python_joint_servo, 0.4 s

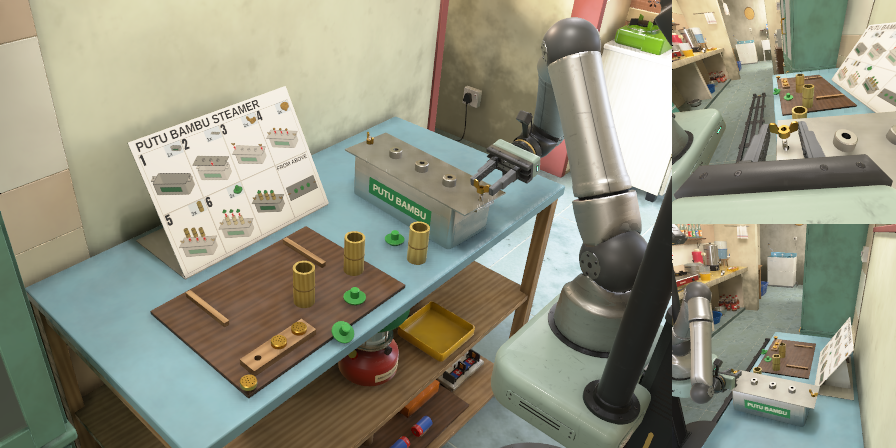R joints 23 34 -26 117 53 106 15, 375 -106 153, 8 96 -26, 100 -8 1, 40. Torso joints 423. Camera -256 1012 896, 57 -59 -57, -71 -70 2
arm.servo_j([0.410, 0.594, -0.462, 2.040, 0.924, 1.848, 0.262])
arm.gripper.move(0.040)
torso.move(0.423)

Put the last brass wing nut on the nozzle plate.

arm.servo_j([0.422, 0.610, -0.462, 2.035, 0.917, 1.842, 0.238])
arm.gripper.move(0.001)
